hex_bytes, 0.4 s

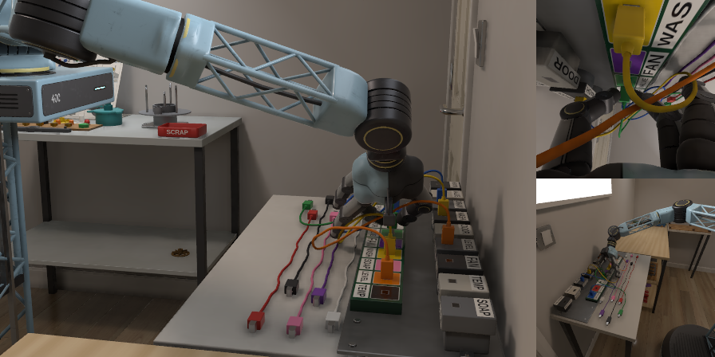R 216 335 1169, 18 73 66, -98 5 21, 13, tips 0 -21 176, 30 95 176, 0 16 178, -30 95 176. Base. Camera 394, 0 22 97, 100 0 0

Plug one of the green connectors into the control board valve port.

808800801800800800FF380089A7BE80080080080070D7818008017F2800800800
